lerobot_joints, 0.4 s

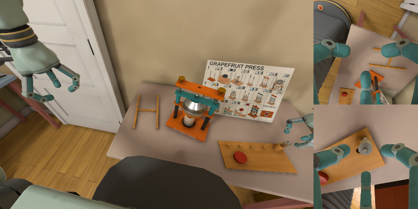R joints 97 67 -109 76 -110 95 -62, 478 -525 109, -3 5 -100, -76 -65 -1, 53, tips 0 -35 146, 30 17 147, -30 17 147. L joints 131 73 -99 121 -117 139 49, 333 370 340, 1 0 -100, 64 77 0, 50, tips 0 33 133, 28 -16 134, -28 -16 134. Torso joints 326. Base. Camera 103 15 600, 67 14 -73, 20 -98 0
{"right_j1.pos": 96.5, "right_j2.pos": 67.4, "right_j3.pos": -108.7, "right_j4.pos": 75.7, "right_j5.pos": -109.8, "right_j6.pos": 95.2, "right_j7.pos": -62.5, "right_grip.pos": 37, "right_thumb_x.pos": 0.0, "right_thumb_y.pos": -35.0, "right_thumb_z.pos": 146.4, "right_index_x.pos": 29.6, "right_index_y.pos": 17.3, "right_index_z.pos": 146.6, "right_middle_x.pos": -29.6, "right_middle_y.pos": 17.4, "right_middle_z.pos": 146.9, "left_j1.pos": 130.7, "left_j2.pos": 73.0, "left_j3.pos": -99.2, "left_j4.pos": 121.3, "left_j5.pos": -117.4, "left_j6.pos": 139.2, "left_j7.pos": 48.8, "left_grip.pos": 35, "left_thumb_x.pos": 0.0, "left_thumb_y.pos": 32.8, "left_thumb_z.pos": 133.3, "left_index_x.pos": 28.4, "left_index_y.pos": -16.4, "left_index_z.pos": 133.5, "left_middle_x.pos": -28.4, "left_middle_y.pos": -16.2, "left_middle_z.pos": 133.5, "t1.pos": 326.1, "forward.pos": 0.0, "left.pos": 0.0, "turn_left.pos": 0.0}

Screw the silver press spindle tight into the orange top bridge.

{"right_j1.pos": 93.9, "right_j2.pos": 67.2, "right_j3.pos": -108.2, "right_j4.pos": 76.2, "right_j5.pos": -109.1, "right_j6.pos": 92.3, "right_j7.pos": -60.7, "right_grip.pos": 30, "right_thumb_x.pos": 0.0, "right_thumb_y.pos": -31.0, "right_thumb_z.pos": 146.4, "right_index_x.pos": 25.7, "right_index_y.pos": 14.3, "right_index_z.pos": 146.6, "right_middle_x.pos": -24.6, "right_middle_y.pos": 14.4, "right_middle_z.pos": 146.9, "left_j1.pos": 130.7, "left_j2.pos": 73.0, "left_j3.pos": -99.2, "left_j4.pos": 121.3, "left_j5.pos": -117.4, "left_j6.pos": 139.2, "left_j7.pos": 48.8, "left_grip.pos": 35, "left_thumb_x.pos": 0.0, "left_thumb_y.pos": 32.9, "left_thumb_z.pos": 133.3, "left_index_x.pos": 28.7, "left_index_y.pos": -16.4, "left_index_z.pos": 133.6, "left_middle_x.pos": -28.0, "left_middle_y.pos": -16.5, "left_middle_z.pos": 133.6, "t1.pos": 326.1, "forward.pos": -0.1, "left.pos": 0.2, "turn_left.pos": 0.0}
